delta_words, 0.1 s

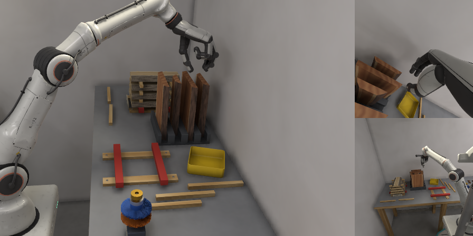R 111 403 1284, 17 99 1, 97 -17 18, 36, tips 21 37 176, 33 95 178, 9 95 178, -14 57 94, -30 55 84. Base. Camera 741, 3 44 90, 100 -8 0

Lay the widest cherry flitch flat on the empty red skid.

R left 11 down 13 away 46 tipaway 1 ccw 1 tipright 2 close 1t500500500m500500500r500500500l500500500 B500500500
